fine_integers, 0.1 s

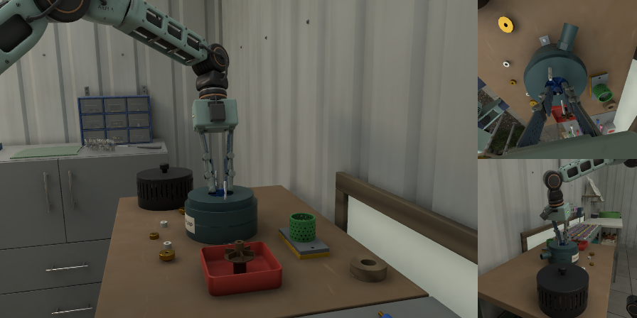R 559 188 111, -1 -34 -94, 100 -2 0, 24. Camera 409 -653 326, 22 96 -19, 97 -23 -2
55909,18846,11124,20507,20175,-3588,2405

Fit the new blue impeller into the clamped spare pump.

55910,18847,11224,20511,20178,-3589,2815
